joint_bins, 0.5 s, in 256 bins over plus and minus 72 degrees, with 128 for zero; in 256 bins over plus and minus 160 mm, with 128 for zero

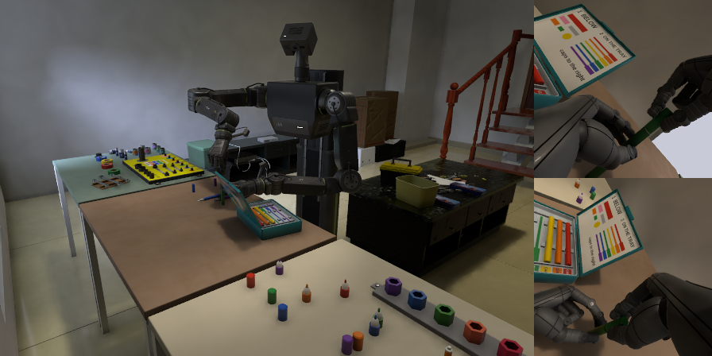R joints 91 28 -99 106 56 -64 64, 519 -2 134, -3 -3 -100, 91 42 -4, 8, tips 12 25 105, 20 45 106, 6 48 106, -9 35 50, -18 34 45. L joints 4 18 -39 105 -59 -22 165, 516 2 78, 53 -85 0, -85 -53 0, 7, tips 13 -29 105, 20 -48 106, 6 -48 105, -9 -36 47, -18 -35 42. Torso joints 658. Base. Camera 1335 954 517, -71 -64 -31, -67 74 0

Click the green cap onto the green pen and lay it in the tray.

128 128 128 128 128 128 128 85 128 124 127 128 137 127 128 135 127 128 128 130 127 127 131 128 128 128 128 128 128 128 0 128 128 128 128 128 128 128 128 128 128 128 128 128 128 128 128 128 128 128
